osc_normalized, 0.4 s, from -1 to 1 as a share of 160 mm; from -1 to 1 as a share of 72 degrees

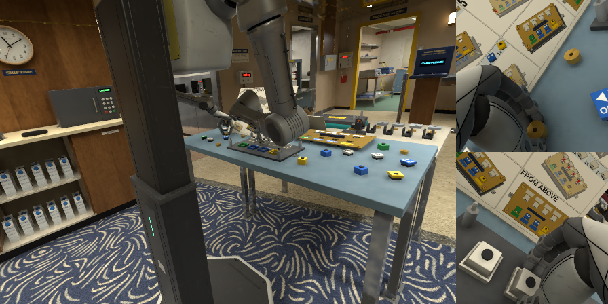R 459 60 884, 0 0 -100, 100 -1 0, 32, tips 15 27 134, 25 75 135, 7 75 135, -11 46 60. L 497 388 866, 0 0 -100, -87 50 0, 17, tips 16 -33 134, 26 -66 135, 7 -66 135, -11 -46 60. Base. Camera -352 -622 1196, 61 72 -33, 74 -66 -9

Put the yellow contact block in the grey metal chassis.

[-0.016, -0.047, 0.189, 0.000, 0.000, 0.007, 0.23, -0.003, -0.013, -0.001, 0.000, 0.007, 0.000, 0.000, 0.010, 0.000, 0.000, -0.010, 0.052, 0.000, 0.000, 0.000, 0.000, 0.000, 0.000, 0.95, 0.000, -0.006, 0.000, 0.000, 0.000, 0.000, 0.000, 0.000, 0.000, 0.000, 0.000, 0.000, 0.000, 0.000, 0.000]
